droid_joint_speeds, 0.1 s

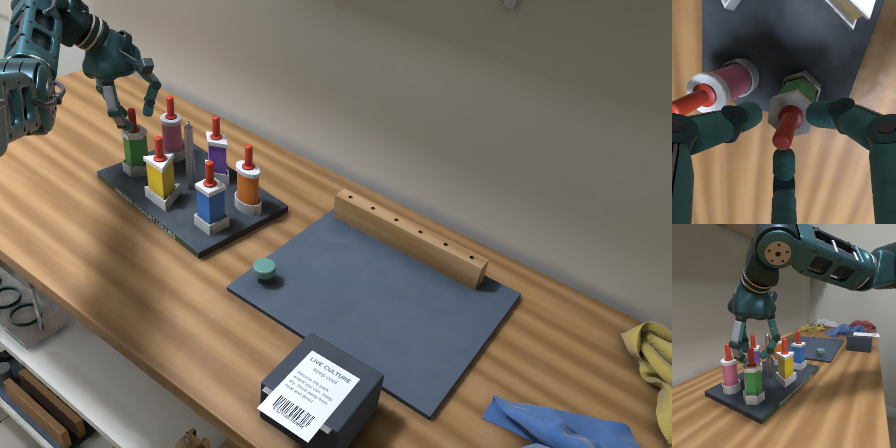R joints -48 58 46 -50 -87 -110, 567 375 140, 20 -9 -98, -87 44 -22, 38, tips 0 -28 152, 24 14 152, -23 13 152. Torso joints 686. Base. Camera -79 -485 711, 68 41 -61, 58 -81 10

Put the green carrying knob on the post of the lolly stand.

[0.00, -0.01, 0.01, 0.00, 0.00, 0.00, 0.67, 0.000, 0.000, 0.000, 0.000, 0.000, 0.000, 0.000, 0.000, 0.000, 0.000, 0.000, 0.000, 0.00]
